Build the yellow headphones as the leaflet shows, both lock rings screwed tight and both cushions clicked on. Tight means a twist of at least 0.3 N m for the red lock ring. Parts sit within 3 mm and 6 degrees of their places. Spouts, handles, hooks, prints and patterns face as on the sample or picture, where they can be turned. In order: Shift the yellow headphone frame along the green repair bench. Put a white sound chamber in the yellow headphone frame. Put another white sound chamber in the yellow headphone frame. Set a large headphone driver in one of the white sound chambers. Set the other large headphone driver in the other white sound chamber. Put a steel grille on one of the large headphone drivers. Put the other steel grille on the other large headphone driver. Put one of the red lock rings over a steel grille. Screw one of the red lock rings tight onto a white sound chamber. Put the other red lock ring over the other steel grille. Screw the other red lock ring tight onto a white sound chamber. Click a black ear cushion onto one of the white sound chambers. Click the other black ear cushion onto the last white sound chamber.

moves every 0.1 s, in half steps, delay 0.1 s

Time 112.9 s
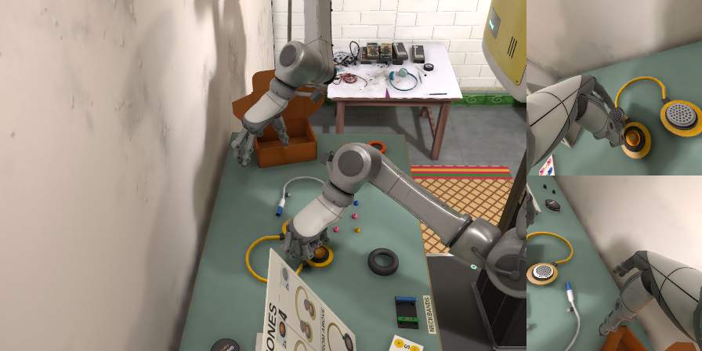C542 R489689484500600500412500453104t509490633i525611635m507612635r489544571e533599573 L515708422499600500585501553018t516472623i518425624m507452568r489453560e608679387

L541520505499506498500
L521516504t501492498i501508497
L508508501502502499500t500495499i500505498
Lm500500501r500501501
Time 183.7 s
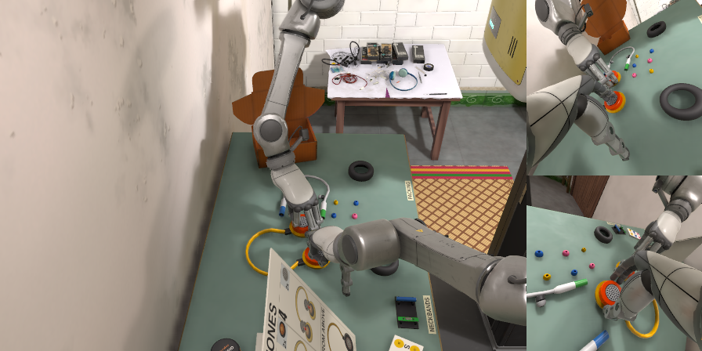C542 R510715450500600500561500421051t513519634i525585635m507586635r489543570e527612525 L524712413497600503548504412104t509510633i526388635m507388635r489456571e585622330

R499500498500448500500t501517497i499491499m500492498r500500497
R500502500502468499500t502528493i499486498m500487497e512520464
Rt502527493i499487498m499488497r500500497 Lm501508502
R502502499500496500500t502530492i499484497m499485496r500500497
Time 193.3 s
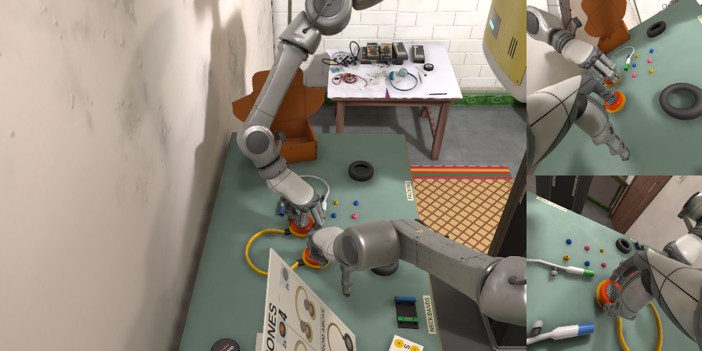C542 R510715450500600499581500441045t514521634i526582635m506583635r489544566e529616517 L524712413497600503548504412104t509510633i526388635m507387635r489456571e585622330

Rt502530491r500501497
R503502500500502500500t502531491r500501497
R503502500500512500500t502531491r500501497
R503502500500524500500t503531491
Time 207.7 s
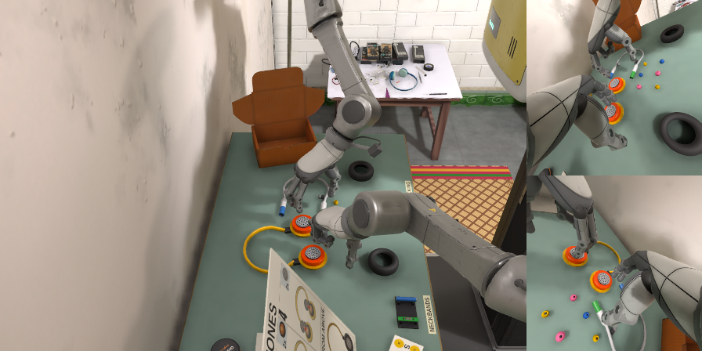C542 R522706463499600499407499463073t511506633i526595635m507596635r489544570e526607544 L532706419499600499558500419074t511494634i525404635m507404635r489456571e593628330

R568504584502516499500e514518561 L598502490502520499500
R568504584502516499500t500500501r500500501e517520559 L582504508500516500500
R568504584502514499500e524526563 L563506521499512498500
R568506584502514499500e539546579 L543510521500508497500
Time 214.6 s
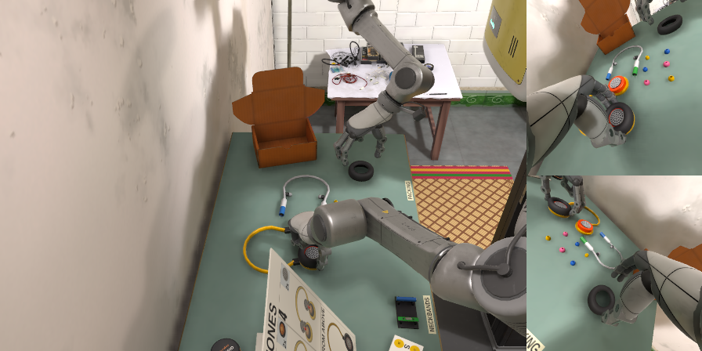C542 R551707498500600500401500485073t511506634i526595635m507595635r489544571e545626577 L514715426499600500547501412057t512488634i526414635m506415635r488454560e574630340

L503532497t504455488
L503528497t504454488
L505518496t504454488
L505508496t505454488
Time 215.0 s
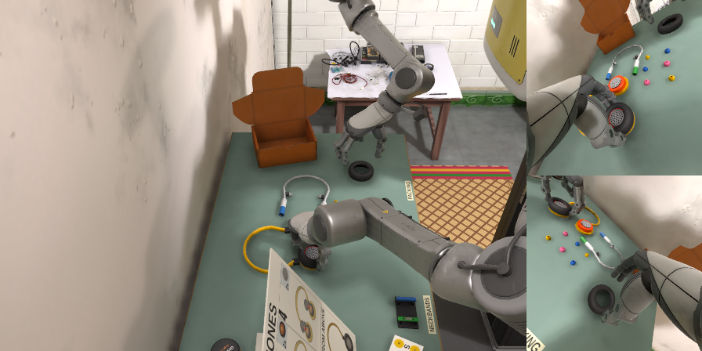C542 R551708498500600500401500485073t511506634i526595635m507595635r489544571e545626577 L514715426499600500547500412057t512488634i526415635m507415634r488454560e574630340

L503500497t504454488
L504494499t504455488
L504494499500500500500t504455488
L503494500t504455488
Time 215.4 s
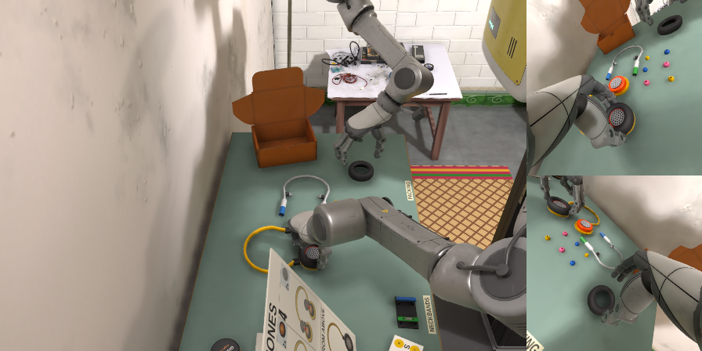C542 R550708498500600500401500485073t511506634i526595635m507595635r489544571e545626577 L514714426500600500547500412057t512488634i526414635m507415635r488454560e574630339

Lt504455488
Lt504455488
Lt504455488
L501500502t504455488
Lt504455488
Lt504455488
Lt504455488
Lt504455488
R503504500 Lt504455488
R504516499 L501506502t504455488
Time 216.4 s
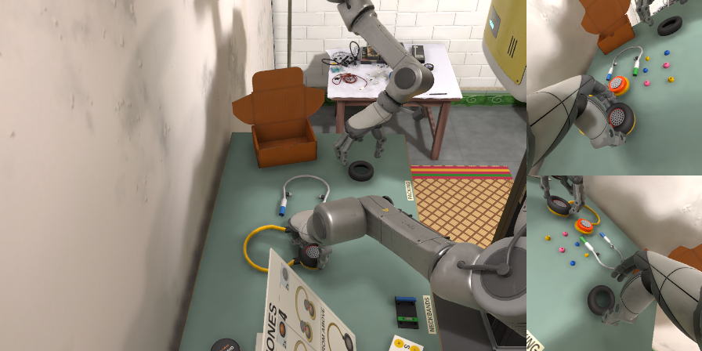C542 R550708498500600500401500485073t511506634i526595635m507595635r489544571e545626577 L514714426500600500547500412057t512488634i526414635m507415635r488454560e574629339

R504528499 L501510502t503465493i498517497m500516496
R504538499 L503508500500502500500t501488499i499506499m500506499
R503540500e505518491 L502504499500504500500t500501500i500499500m500499500
R503534500 L502504499500504500500e489488499
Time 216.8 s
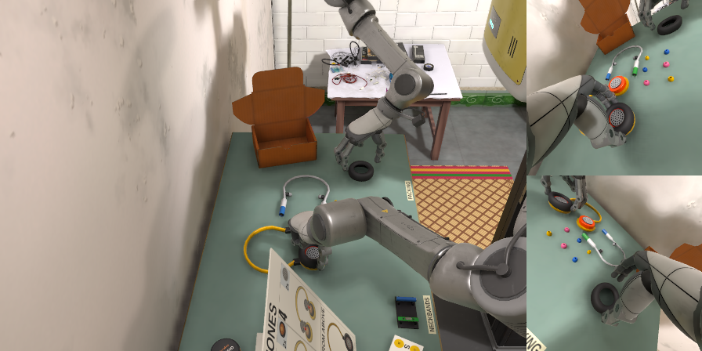C542 R551714497500600500401500485073t511506634i526595635m507595635r489544571e546630576 L514715426500600500546500411059t512489634i526413635m507414635r488454560e573629340

R503522500i500498500m500498500 Li500499500m500499500
R501510502500504500500t501503500i500495500m500495500 Lt500499500
R501504502500506500500i500495500 L503500500t499504500i500496500m500496500r500500501
Ri500495500m500495500 L503488500t499506500i500491500m500491500r500502505
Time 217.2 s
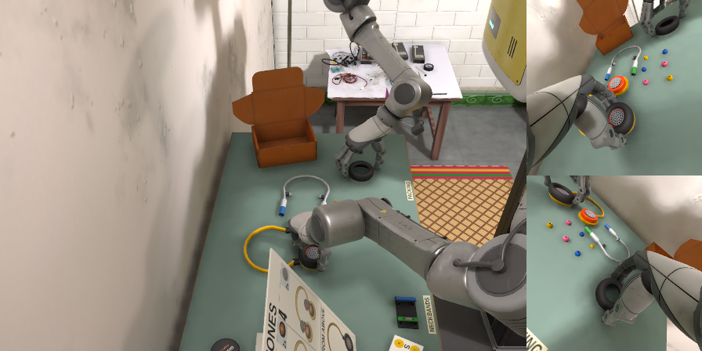C542 R551718497500600500401500487068t512508634i526592635m507592635r489544571e547632575 L514715426500600500545500411063t512491634i526411635m507412635r488454560e572628340

Rt501503500i500495500m500495500 L502470499t499507500i500488500m500488500r501503507
Rt501504500i500495500m500495500 L504448486t499506500i500489500m500489500r501503507
Rt500499500i500499500m500499500 L509434470t499507500i500491500m500490500r500501506
Rt501515499i499493500m500494499r500500498 L513432450500498500500t499508500i499494501m500491500r500500504
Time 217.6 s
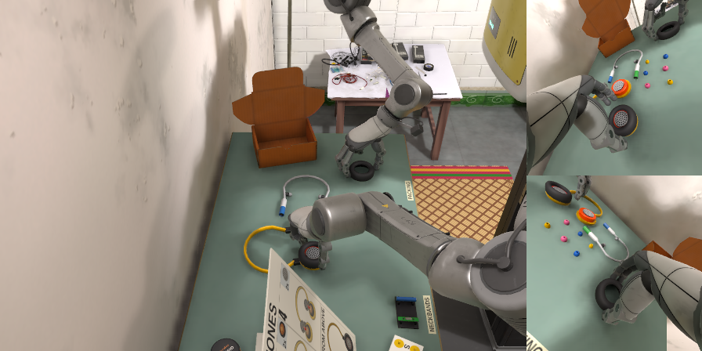C542 R551718497500600500401500488062t512509634i526587635m507587635r489544571e547632575 L515707424500600500545500411085t511499634i526398635m507399635r489457568e573620335

Rt502532495i499486498m499486497r500500497 L516436438t499507500i500494500
Rt504544489i498479496m499480494r500500497 L517440432500498500500i500498500
Rt503542490r500500497 L518444434t500501500
R501494502t504544488i498475495m499477493r500500497 L516452443499498498500
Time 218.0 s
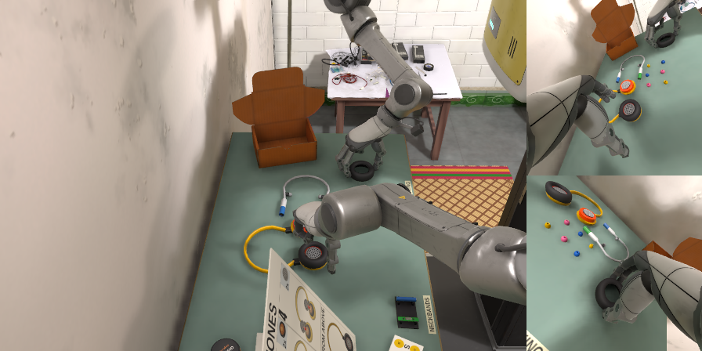C542 R551718497500600500401500487058t512513634i526587635m507586635r489544568e547632575 L518691408499600500547500412099t509507634i526392635m507391635r489457571e580603326

R500482500t504543488r500500497 L512462454
R497466497t504544488m500477494r500500497e489480499 L507474468
R491454489501502502500t504544488r500501497e481476492 L505482481
R471454467500508500500t504544488r500501497e474480472 L505492491
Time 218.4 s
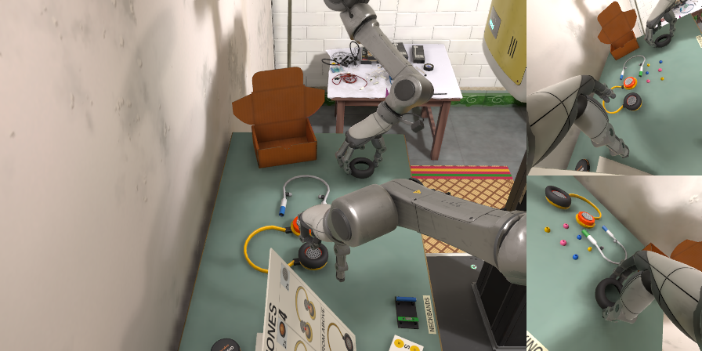C542 R550712497500600500401500488057t512512634i526586635m507586635r489544564e545629575 L519685401500600500547500412099t509507634i526392635m507391635r489457571e584593323

R447462442500514500500t504544488r500501497e468486451 L503498497500498500500
R436478428500516500500t504544488r500501498e468496433
R431492422501518502500t504544488e470502426
R428498422500518500500t504544488r500501499e475504425
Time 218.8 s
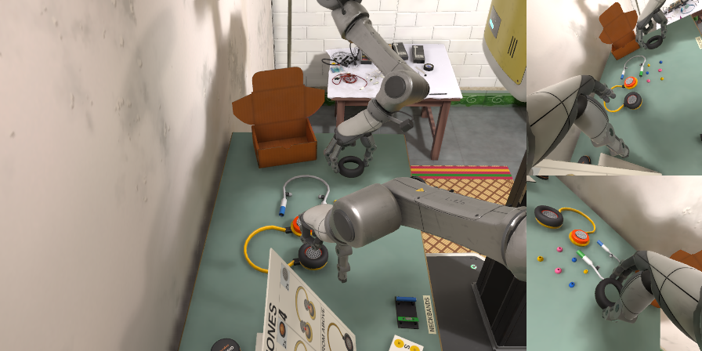C542 R539705484500600500400500498057t512512634i527586635m507586635r489546561e538627562 L520684400500600500548500412099t509507634i526392635m507391635r489457571e585592323

R427498423498518501500t504544488e480504426
R429500423500518503500t504544488e485506425
R432502426500516503500t504544488e486504423
R441504437498514501500t504544488e491504432
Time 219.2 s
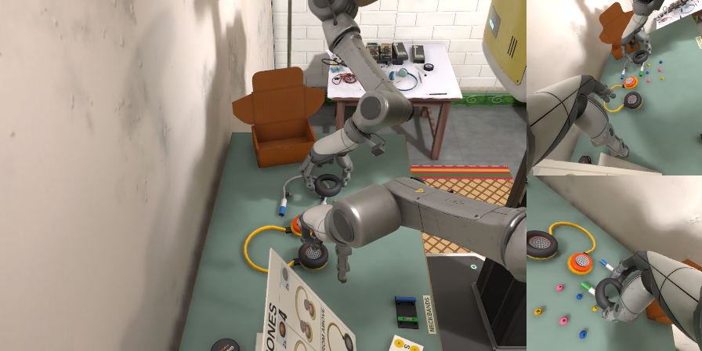C542 R521705465501600501401500513057t512512634i527586635m507586635r489546560e534628546 L520684400500600500548500412099t509507634i526392635m507391635r489457571e585592323

R451506450498512501500t504544488e496504444
R466508465500508503500t504544488
R481510480500504503500t504544488
R492508491t504544488
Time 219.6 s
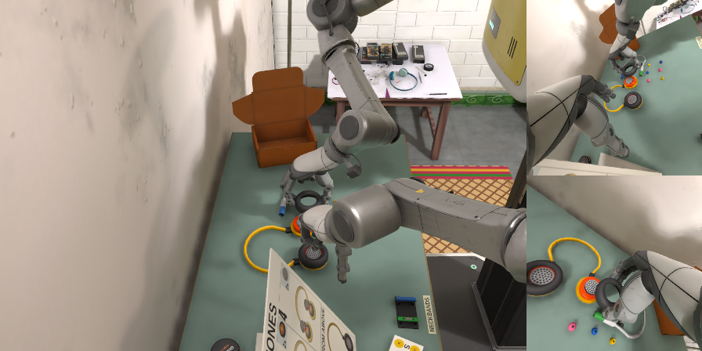C542 R513707457500600501402500519057t512512634i527586635m507586635r489546560e534630536 L520684400500600500548500412099t509507634i526392635m507391635r489457571e585592323

Rt504544488
Rt504544488
Rt504544488
Rt504544488
Rt504544488
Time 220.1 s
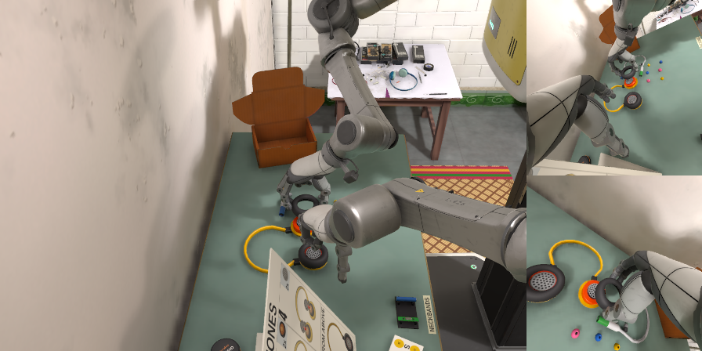C542 R512707456500600500402500520057t512512634i527586635m507586635r489546560e534630536 L520684400500600500548500412099t509507634i526392635m507391635r489457571e585592323

Rt504544488
Rt504544488
Rt504544488
Rt504544488
Rt504544488
R498502488t504544488
R498506476t504544488
R497512468t504544488
R497520471t504544488
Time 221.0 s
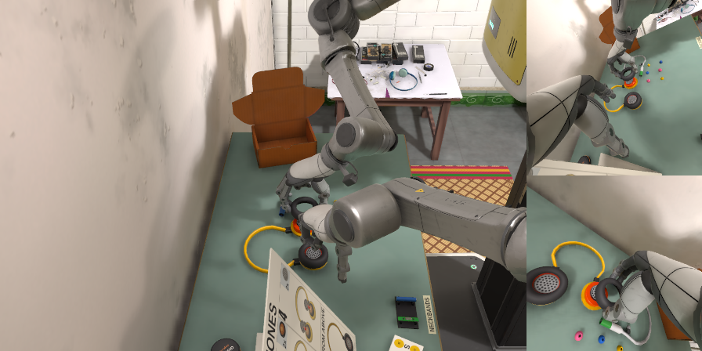C542 R511708453500600501402500519057t512512634i527586635m507586635r489546560e535631531 L520684400500600500548500412099t509507634i526392635m507391635r489457571e585592323

R502522483t504544488
R503522497t504544488e504506492
R503522503t504544488e502504496
R501522502t504544488
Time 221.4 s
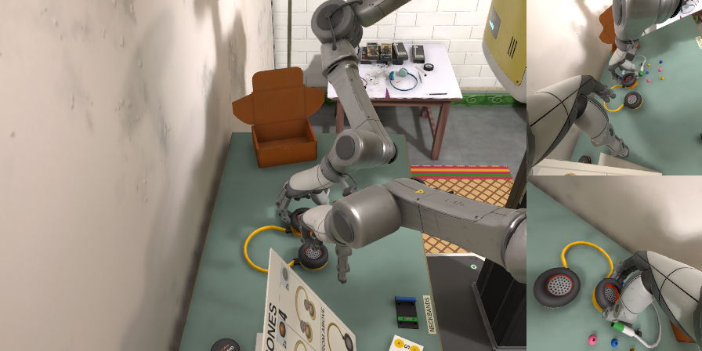C542 R511713450500600501402500520057t512513634i527586635m507586635r489546560e536633528 L520684400500600500548500412099t509507634i526392635m507391635r489457571e585592323

R501522502t504544488
R501522502t504544488
R501528502t504544488i497476495
R503530500499500498500t504544488
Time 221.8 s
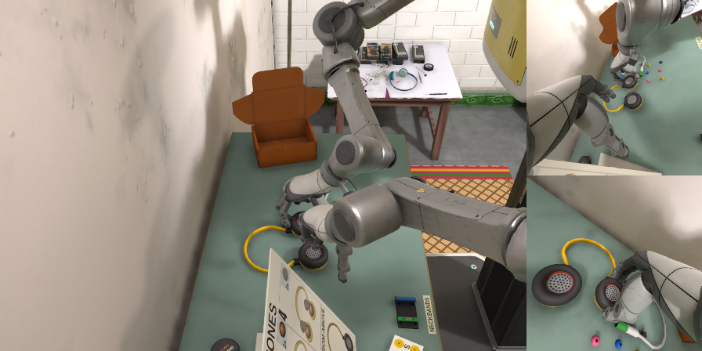C542 R511715450499600500402499520057t512512634i526585635m507586635r489546560e537635528 L520684400500600500548500412099t509507634i526392635m507391635r489457571e585592323

R504530502t504545488i497477496
R504528502t504545488
R504518502t504545489
R504508502t504545489
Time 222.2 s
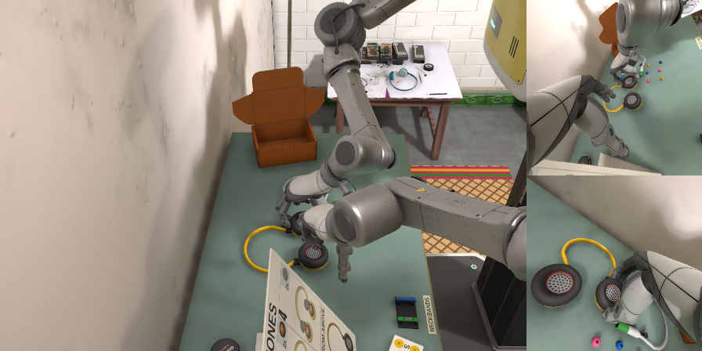C542 R510715450499600500402499519057t512511634i526585635m507585634r489546560e537635528 L520684400500600500548500412099t509507634i526392635m507391635r489457571e584593323

R504500502t504545489
R504494502t504545488e496490498
R504494502t504545489
R504494502t504545489
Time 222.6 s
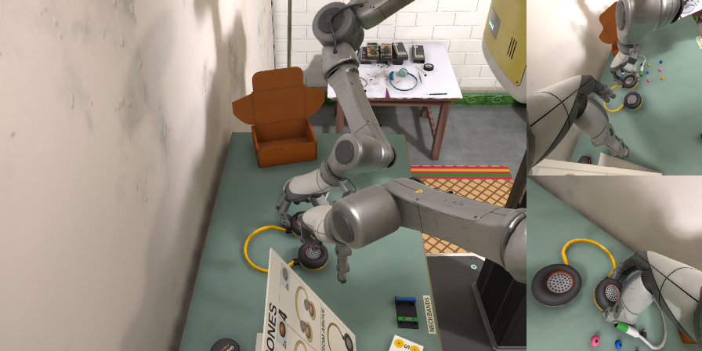C542 R511714450500600500402500520058t512512634i526585635m507585635r489546560e536634528 L520684400500600500548500412099t509507634i526392635m507391635r489457571e585592323

Rt504545488
Rt504545488
Rt504545488
Rt504545488
Rt504545488
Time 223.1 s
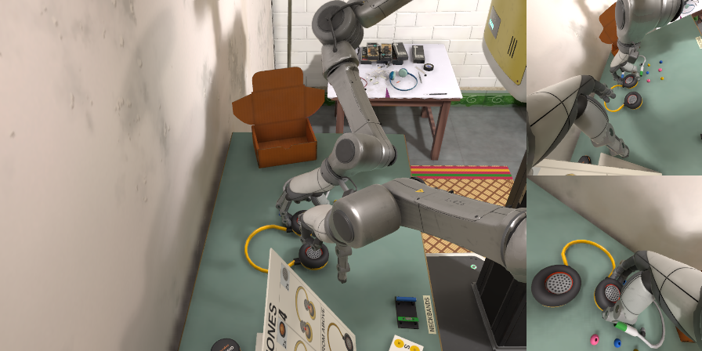C542 R511714450500600500402500520058t512511634i526585635m507585635r489546560e536634528 L520684400500600500548500412099t509507634i526392635m507391635r489457571e585592323

Rt504545488
Rt504545488
Rt504545488
Rt504545488
Rt504545488
Rt504545488
Rt504545488
Rt504545488
Rt504545488
Rt504545488
Rt504545488
R501502502t504545488
R501508502t504545488
R503510500500502500500t502524497i499488498m500489497
R501506502500504500500t500501500i500500501m500499500
R501504502500506500500t500499500i500501500m500501500
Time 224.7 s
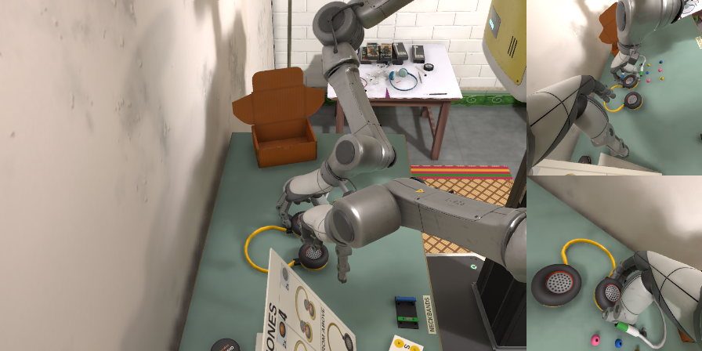C542 R511715450500600500402500520058t512511634i526586635m507586635r489546560e537634528 L520684400500600500548500412099t509507634i526392635m507391635r489457571e585592323

hold
Rt500501500i500501500m500501500
Rt500501500i500501500m500501500
R504490502t499496500i500507500m500507500r500499504
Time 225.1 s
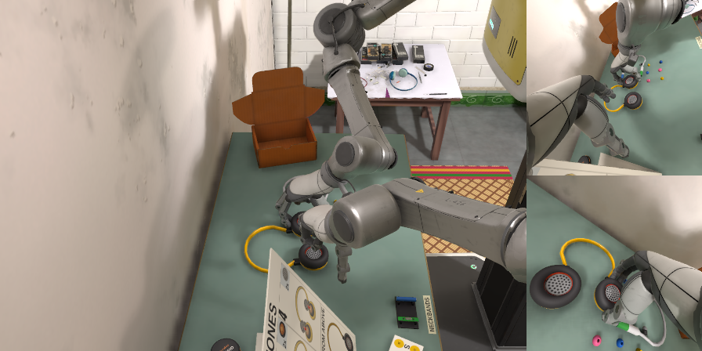C542 R511715450500600500403500523063t512508634i526588636m507588635r489546560e537635528 L520684400500600500548500412099t509507634i526392635m507391635r489457571e585592323

R503472500t499494500i500510500m500510500r500499506
R501448502500496500500t499493500i499511500m500511500r500499506e480468511
R500424503500488500500t499493500i499510500m500511500r500499506e471450518
R503416503500482500500t499492500i500510500m500510500r500498505e469442525
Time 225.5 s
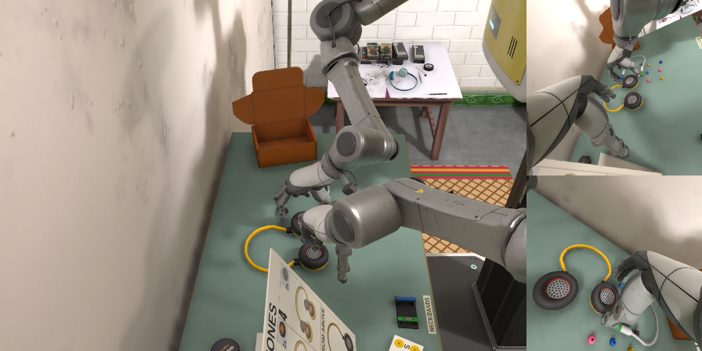C542 R511704450500600500402500518084t510501634i525601636m507601635r489545568e533629530 L520684400500600500548500412099t509507634i526392635m507391635r489457571e585592323

R501420502500478500500t499493500i500509500m500509500
R501436502502478499500i500504500m500505500
R501456502502484499500r500500501
R501476502500492500500
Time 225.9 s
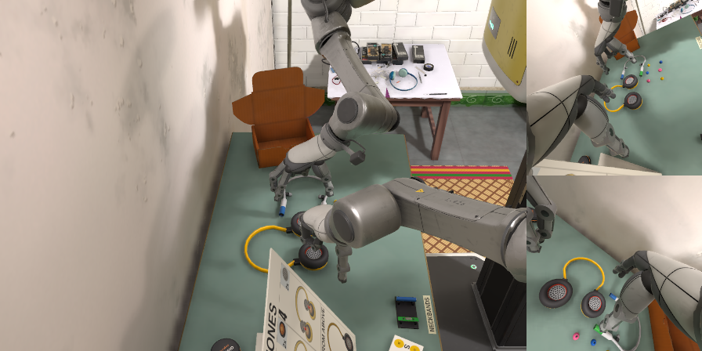C542 R511690450500600500400500504099t509494634i526608636m507609635r489543571e529619535 L520684400500600500548500412099t509507634i526392635m507391635r489457571e585592323

hold
hold
hold
hold
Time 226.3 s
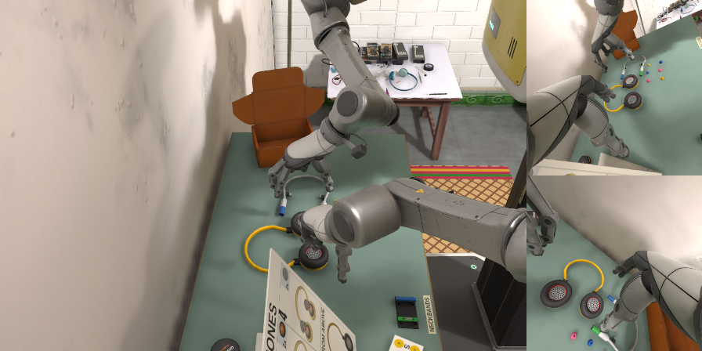C542 R511689450500600500400500503099t509494634i526608636m507609635r489543571e529618535 L520684400500600500548500412099t509507634i526392635m507391635r489457571e585592323

R503500503
hold
hold
hold
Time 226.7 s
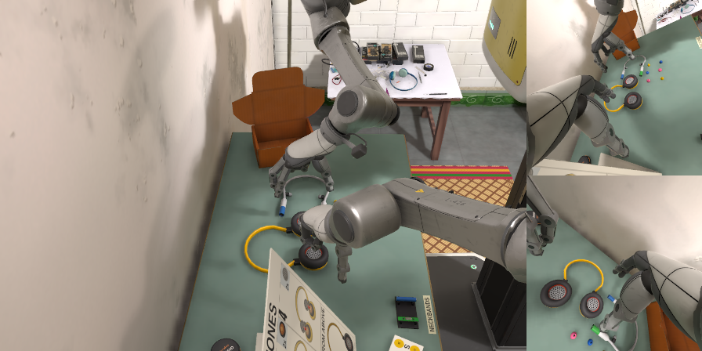C542 R511689450500600500400500503099t509494634i526608636m507609635r489543571e529618536 L520684400500600500548500412099t509507634i526392635m507391635r489457571e585592323

hold
hold
hold
hold
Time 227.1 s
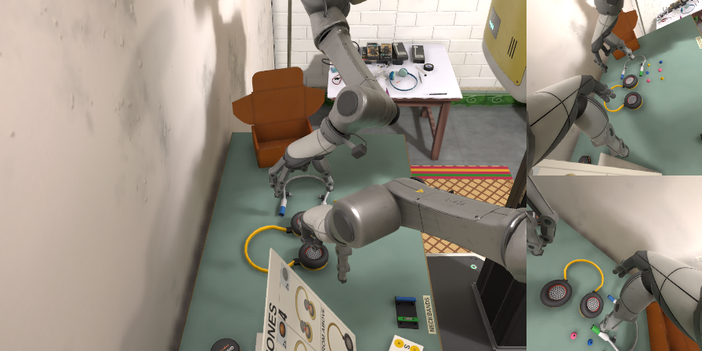C542 R511689450500600500400500503099t509494634i526608636m507609635r489543571e529618536 L520684400500600500548500412099t509507634i526392635m507391635r489457571e585592323

done
